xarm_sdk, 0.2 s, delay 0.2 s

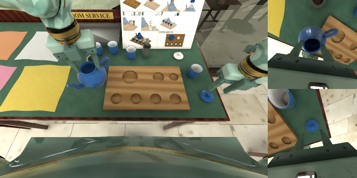R 349 -344 905, -1 -1 -100, -18 -98 1, 49. L 404 168 978, -1 1 -100, 23 -97 -1, 61. Base. Head 0 63. Camera 165 0 1269, 45 0 -89, 0 -100 0
right.set_servo_cartesian([349.1, -344.4, 905.2, 179.5, 0.5, -10.2])
right.set_gripper_position(379)
left.set_servo_cartesian([403.7, 168.0, 978.2, -179.6, 0.3, 13.6])
left.set_gripper_position(474)
base.move(0.0, 0.0, 0.0)
head.move(-0.1, 63.0)

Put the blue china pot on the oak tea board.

right.set_servo_cartesian([348.9, -344.4, 905.2, 179.5, 0.5, -10.2])
left.set_servo_cartesian([418.5, 128.5, 978.8, -180.0, 0.5, -1.3])
left.set_gripper_position(428)
base.move(0.0, -0.1, 0.0)
